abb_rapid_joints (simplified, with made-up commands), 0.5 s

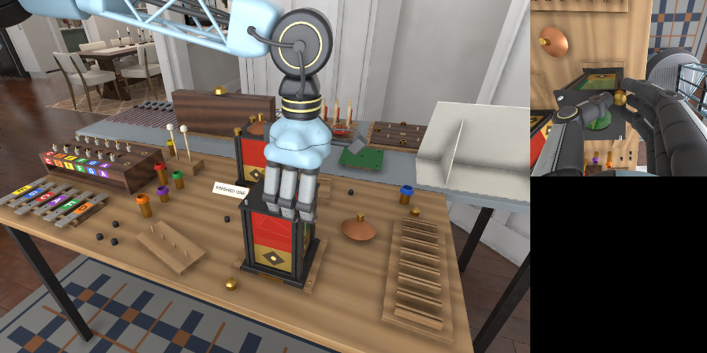R joints -27 57 -88 117 60 74 106, 522 -296 213, -1 0 -100, -98 20 1, 20, tips 0 -21 176, 30 13 176, 0 23 178, -30 14 176. Torso joints 482. Base. Camera 99 -362 541, 81 25 -53, 27 -96 -4
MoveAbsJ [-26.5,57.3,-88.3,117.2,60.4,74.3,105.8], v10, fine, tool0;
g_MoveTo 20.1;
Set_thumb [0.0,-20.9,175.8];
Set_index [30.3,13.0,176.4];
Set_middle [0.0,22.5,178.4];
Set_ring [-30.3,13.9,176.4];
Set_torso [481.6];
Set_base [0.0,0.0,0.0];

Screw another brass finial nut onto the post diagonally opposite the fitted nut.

MoveAbsJ [-26.3,51.1,-83.8,117.2,55.1,68.6,77.2], v50, fine, tool0;
g_MoveTo 24.9;
Set_thumb [0.0,-23.8,175.7];
Set_index [30.3,17.3,176.4];
Set_middle [0.0,25.6,178.6];
Set_ring [-30.3,17.6,176.4];
Set_base [0.1,0.0,0.0];
